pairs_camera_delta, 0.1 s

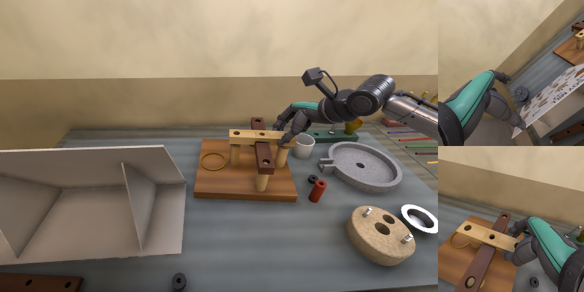R 163 -27 531, -47 68 57, 4 -62 78, 32, tips 15 22 124, 24 69 126, 6 69 125, -10 43 56, -22 42 51. L -374 -117 223, -1 77 64, -10 63 -77, 96, tips 15 12 123, 24 -105 124, 6 -106 125, -10 -40 66, -21 -39 60. Base. Head -4 29. Camera 456, 1 -77 -64

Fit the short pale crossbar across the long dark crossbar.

R: position x=+0 y=-2 z=-1 grip=+2 thumb thumb_x=+0 thumb_y=+0 thumb_z=+0 index index_x=+0 index_y=+2 index_z=+0 middle middle_x=+0 middle_y=+2 middle_z=+0 ring ring_x=+0 ring_y=+0 ring_z=+0 little little_x=+0 little_y=+0 little_z=+0 | L: position x=+0 y=+0 z=+0 thumb thumb_x=+0 thumb_y=+0 thumb_z=+0 index index_x=-1 index_y=+0 index_z=+0 ring ring_x=+0 ring_y=-1 ring_z=+1 little little_x=+1 little_y=+1 little_z=+0 | base forward=+0 left=+0 turn_left=+0.0 | head pan=+0.0 tilt=+0.1
